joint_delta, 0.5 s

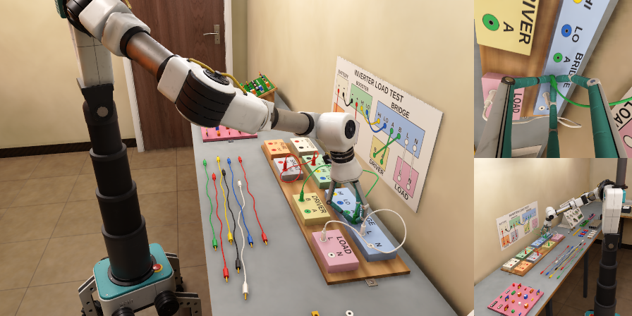R joints 39 64 -61 78 59 -56 51, 568 -606 57, 24 -14 -96, 81 -52 28, 12, tips 0 -12 196, 10 8 198, -10 7 198. Torso joints 526. Base. Camera -107 -1194 703, 40 79 -47, 89 -46 -2

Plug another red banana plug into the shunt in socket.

R522557522588527438493499t500502500i500500500m500500500 B500500500
